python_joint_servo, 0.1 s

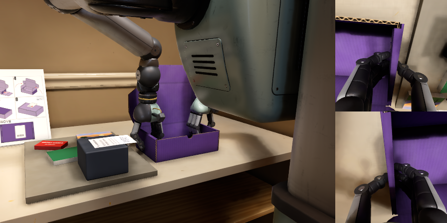R joints 97 31 -116 92 -67 6 56, 555 -187 34, 0 1 -100, -9 100 1, 7, tips 0 -11 142, 23 14 146, 0 14 146, -23 14 146. L joints 99 14 -118 96 -63 3 86, 517 52 35, 5 0 -100, -8 100 0, 7, tips 0 15 145, 23 -11 147, 0 -10 147, -23 -11 147. Torso joints 673. Base. Camera -266 335 321, 89 -41 -20, -41 -91 2
right.servo_j([1.691, 0.544, -2.023, 1.603, -1.167, 0.097, 0.969])
right.gripper.move(0.007)
right.move_thumb(0.000, -0.011, 0.142)
right.move_index(0.023, 0.014, 0.146)
right.move_middle(0.000, 0.014, 0.146)
right.move_ring(-0.023, 0.014, 0.146)
left.servo_j([1.733, 0.242, -2.063, 1.679, -1.100, 0.058, 1.505])
left.gripper.move(0.007)
left.move_thumb(0.000, 0.015, 0.145)
left.move_index(0.023, -0.011, 0.147)
left.move_middle(0.000, -0.010, 0.147)
left.move_ring(-0.023, -0.011, 0.147)
torso.move(0.673)
base.move(0.000, 0.000, 0.000)

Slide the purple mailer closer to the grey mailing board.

right.servo_j([1.689, 0.543, -2.024, 1.601, -1.167, 0.096, 0.968])
right.gripper.move(0.012)
right.move_thumb(0.000, -0.015, 0.142)
right.move_index(0.023, 0.017, 0.146)
right.move_middle(0.000, 0.018, 0.146)
right.move_ring(-0.023, 0.017, 0.146)
left.gripper.move(0.010)
left.move_thumb(0.000, 0.017, 0.145)
left.move_index(0.023, -0.015, 0.146)
left.move_middle(0.000, -0.014, 0.146)
left.move_ring(-0.023, -0.014, 0.147)
